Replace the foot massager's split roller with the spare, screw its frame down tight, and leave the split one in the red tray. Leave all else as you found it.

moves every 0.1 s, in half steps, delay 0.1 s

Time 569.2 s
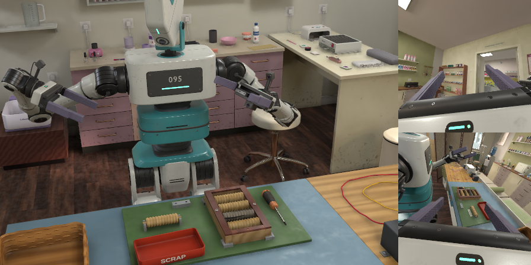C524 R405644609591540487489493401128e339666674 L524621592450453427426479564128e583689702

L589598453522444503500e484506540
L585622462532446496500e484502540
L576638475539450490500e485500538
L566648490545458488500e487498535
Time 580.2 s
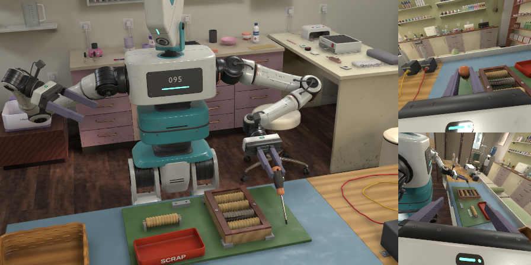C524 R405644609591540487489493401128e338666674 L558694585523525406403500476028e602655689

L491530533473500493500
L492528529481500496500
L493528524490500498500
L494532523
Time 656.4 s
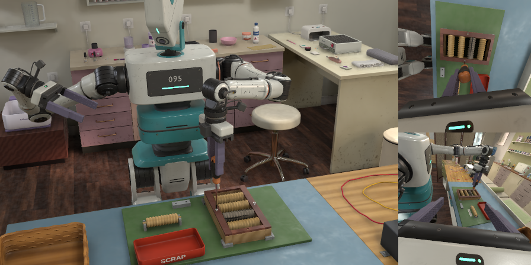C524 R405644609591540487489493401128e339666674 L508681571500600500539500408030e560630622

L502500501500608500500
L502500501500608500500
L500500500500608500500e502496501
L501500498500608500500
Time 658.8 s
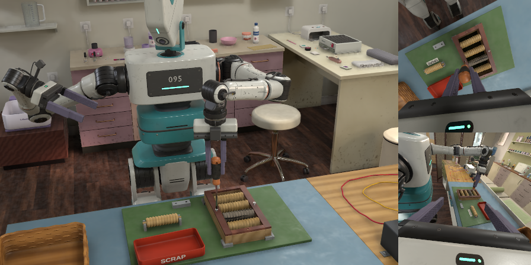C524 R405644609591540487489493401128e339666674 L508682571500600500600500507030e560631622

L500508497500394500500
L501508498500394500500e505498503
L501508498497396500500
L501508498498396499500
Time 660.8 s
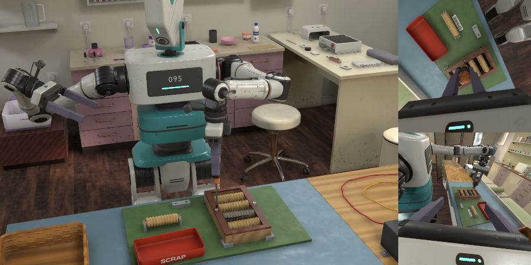C524 R405644609591540487489493401128e339666674 L508680571500600500524500597030e560630622

L500500500500608500500
L500498500500608500500
L500500500500608500500
L500500500501608498500
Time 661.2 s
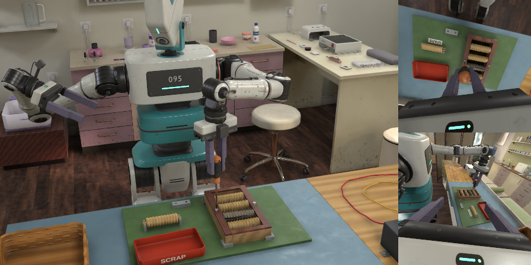C524 R405644609591540487489493401128e339666674 L508680571500600500588500547030e560630622

L499500502501608498500e500496503
L499500502500608500500
L500500500500608500500
L500500500500608500500
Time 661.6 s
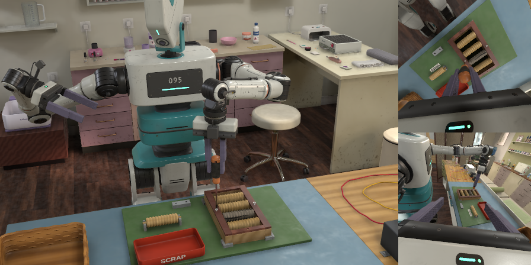C524 R405644609591540487489493401128e338667673 L507680571500600500594500467030e560630622

L502500501500608500500e503494502
Re502494504 L502500501500608500500
L500500500500608500500
L500500500500608500500
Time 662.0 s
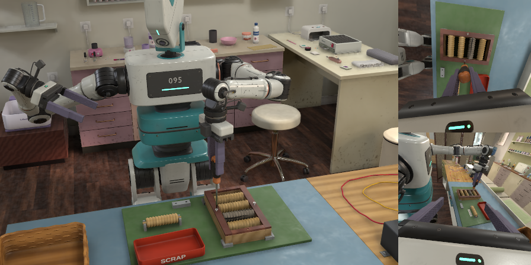C524 R405643609591540487489493401128e338666674 L508680571500600500539500408030e560629622

L500500500500608500500
L500500500500608500500
L500500500500608500500
L501500498500608500500
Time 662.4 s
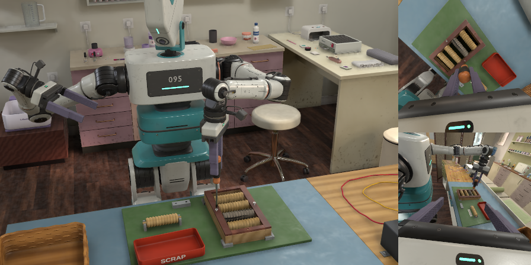C524 R405644609591540487489493401128e339666674 L508680571500600500468500405030e560630622

L501502498499604502500e505496503
L500510500499576502500
L500514500500544500500
L500510500500520500500
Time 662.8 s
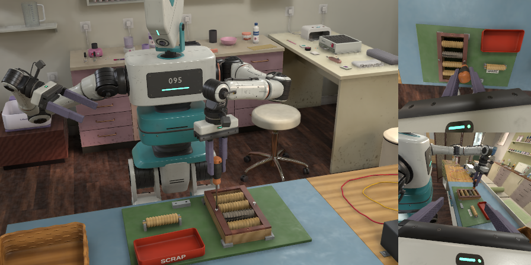C524 R405644609591540487489493401128e338667673 L508681571500600500408500460030e561631622

hold
hold
hold
L500508500500454500500
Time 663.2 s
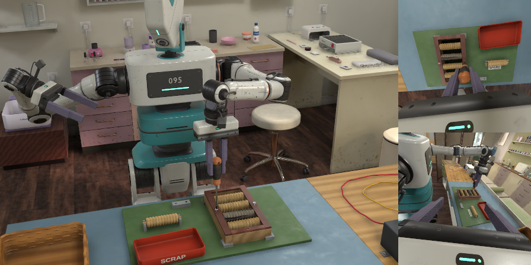C524 R405644609591540487489493401128e338666674 L508682571500600500405500469030e561631622

L500508500500410500500
L500508500500396500500
L500508500502396501500e502498501
L500508500502396501500
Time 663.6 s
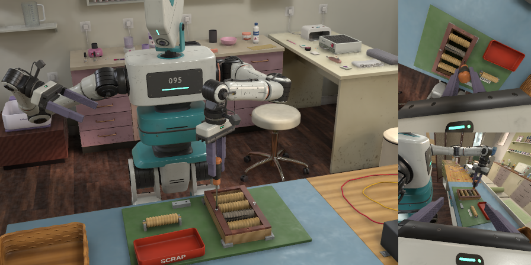C524 R405644609591540487489493401128e338667674 L508682571500600500441500419030e560632622

L498508499500394500500
L498508499500394500500
L498508499500394500500
L501508498502394501500e503498502
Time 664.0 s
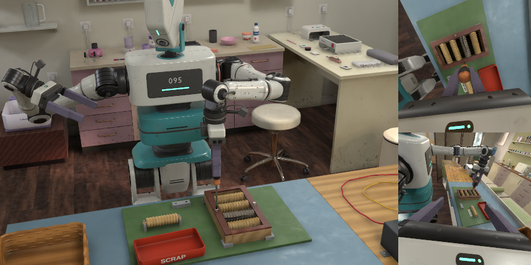C524 R405644609591540487489493401128e338667673 L508682571501600500516500401030e560631622

L501508498499394502500
L500508500499394502500
L498508499500394500500
L500508497500394500500
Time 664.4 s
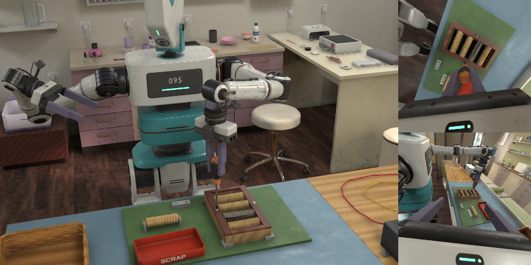C524 R405644609591540487489493401128e338667673 L508682571500600500581500442030e560631622

L500508497500394500500
L501508498499394502500e503500500
L501508498499394502500e504498501
L501508498499394502500e505500503
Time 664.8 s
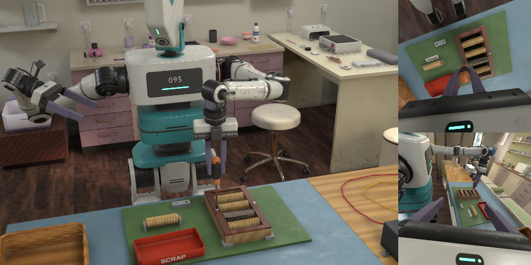C524 R405643609591540487489493401128e338666674 L508682571500600500598500517030e560631622

L500508497500394500500e500502500
L500508497500394500500e500504500
L501508498500394500500e502500501
L501508498499394502500
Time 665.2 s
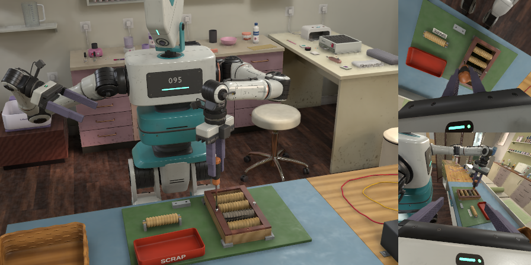C524 R405644609591540487489493401128e338666674 L508682571500600500557499582030e560630622

L501508498500394500500
L501508498500394500500
L501508498498402499500
L501508498498438499500
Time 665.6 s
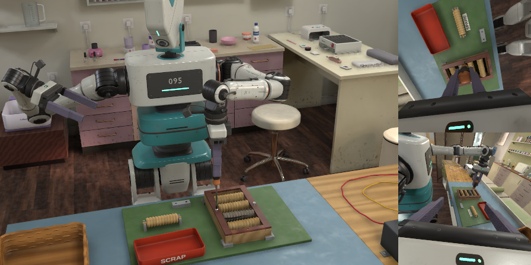C524 R405644609591540487489493401128e338667673 L508682571500600500482500598030e560630622

hold
hold
hold
L501500498500504500500
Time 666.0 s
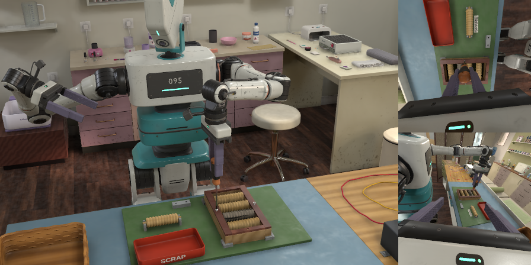C524 R405644609591540487489493401128e338667673 L508682571500600500465500594030e560631622

L501490498500518500500
L500490500498554499500e500490500
L499494502498590499500e502492501
L500500500500604500500
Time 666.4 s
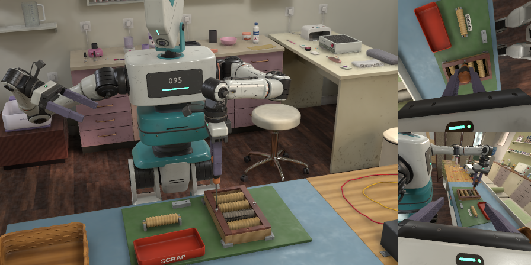C524 R405643609591540487489493401128e338666673 L508680571501600500494500600030e560630622

L500500500502606501500
L500500500500608500500
L500500500500608500500e498498499
L500500500501608498500
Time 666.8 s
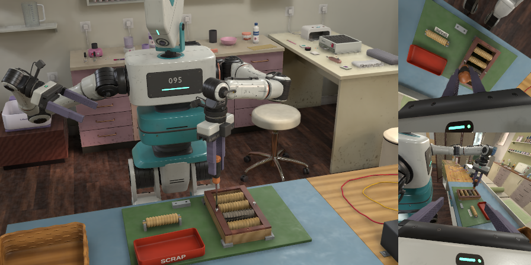C524 R405644609591540487489493401128e338666674 L508680571500600500562500579030e560630622

L497500500500608500500
L499500502500608500500
L502500501500608500500e500496500
L500500500500608500500
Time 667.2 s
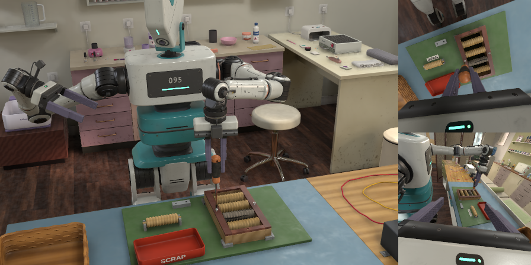C524 R405644609591540487489493401128e338666674 L507680571500600500600500497030e560631622

L500500500500608500500
L500500500500608500500
L502500501498608499500e503496502
L502500501498608499500
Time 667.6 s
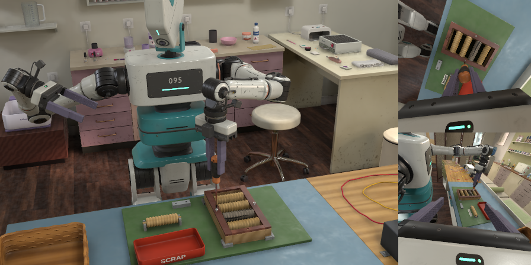C524 R405644609591540487489493401128e338666674 L508680571500600500565500424030e560631622

L500498500500608500500
L500500500500608500500
L500500500500610500500
L500500500500608500500e502494501
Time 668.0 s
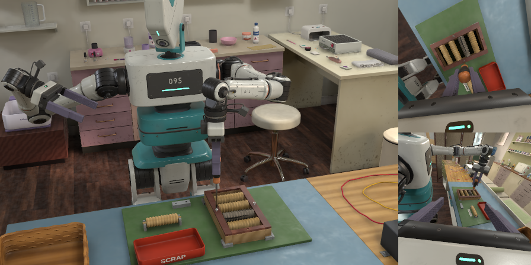C524 R405644609591540487489493401128e338667673 L508680571500600500488500401030e560631622

L500500500500608500500
L503500500500608500500
L501502498500602500500
L500510500500576500500
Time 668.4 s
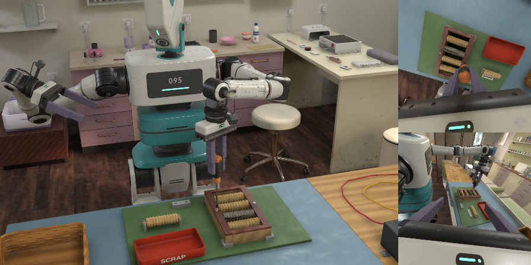C524 R405644609591540487489493401128e338667673 L508680571500600500419500442030e560631622

L500516500500544500500
L500512500500520500500
hold
hold
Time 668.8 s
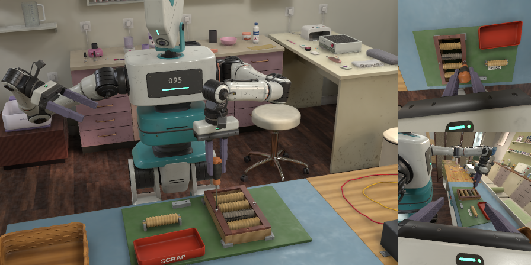C524 R405644609591540487489493401128e338666673 L508682571500600500405500469030e560632622

L500508500500456500500
L500508500500410500500e505496503
L500508500500396500500
L500508500500394500500
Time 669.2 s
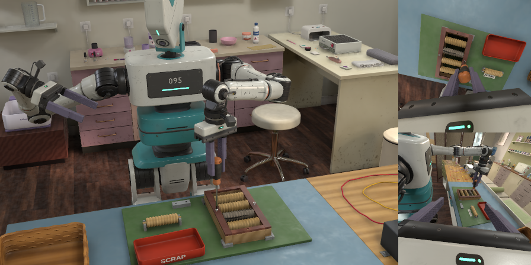C524 R405644609591540487489493401128e338667673 L508682571500600500426500432030e560631622

L500508500500394500500
L500508500500394500500
L500508500500394500500
L500508497500394500500e502500501
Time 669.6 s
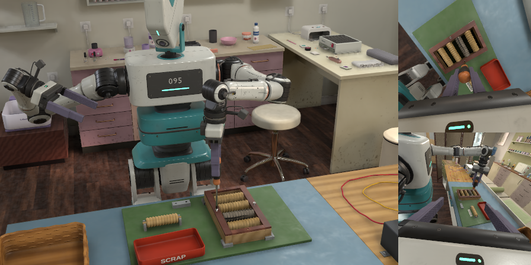C524 R405644609591540487489493401128e338667673 L508682571500600500497500400030e560632622

L500508497500394500500e500498500
L500508497500392500500e500500500
L500508500500392500500e502500501
L500508500499394502500
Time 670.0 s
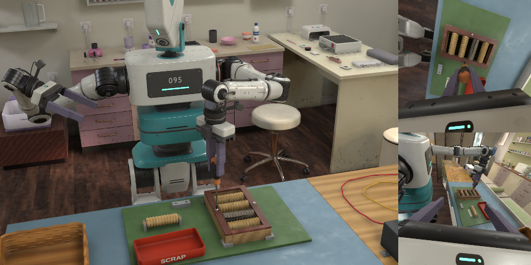C524 R405644609591540487489493401128e338666674 L508682571501600500562500421030e560631622

L501508498499394502500
L500508497500394500500
L500508497500394500500
L501508498500400500500e505498503
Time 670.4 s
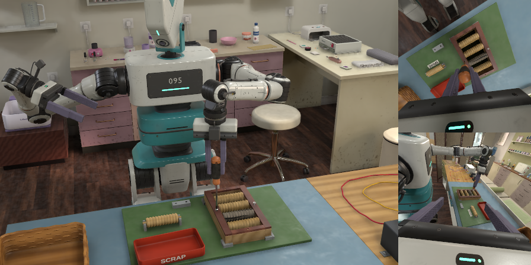C524 R405644609591540487489493401128e338667673 L507682571501600500600499499030e560631622

L501508498499438502500e504498501
L501508498499478502500
hold
hold
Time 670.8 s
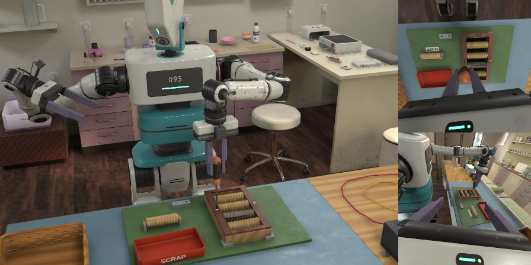C524 R405643609591540487489493401128e339666674 L508682571500600500594500535030e560631622

L498498499500504500500
L500492500500516500500
L500490500500550500500
L500494500500582500500
